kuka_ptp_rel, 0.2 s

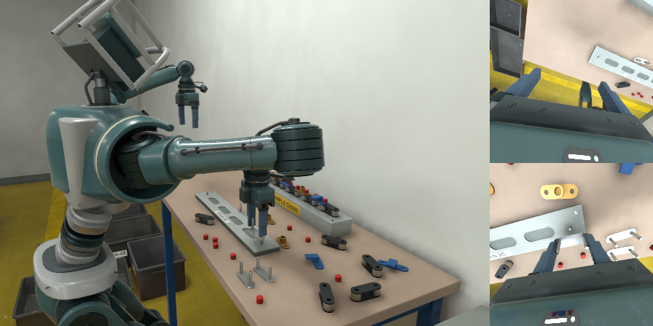R joints 106 56 -113 129 -89 77 -99, 348 -204 920, 1 0 -100, -17 -99 0, 56. L joints 128 64 -104 96 109 -108 32, 421 364 1130, 0 0 -100, 0 -100 0, 110. Torso joints 372. Base. Camera -164 -906 1316, 54 80 -25, 83 -56 0

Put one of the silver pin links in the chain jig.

R: PTP_REL {A1 -1.53, A2 -8.72, A3 1.14, A4 -4.36, A5 1.06, A6 -1.67, A7 3.67}
R: GRIP(46.7)
L: PTP_REL {A1 0.13, A2 -0.12, A3 0.06, A4 -0.05, A5 0.09, A6 -0.15, A7 0.10}
SET_torso({t1 -1.0})
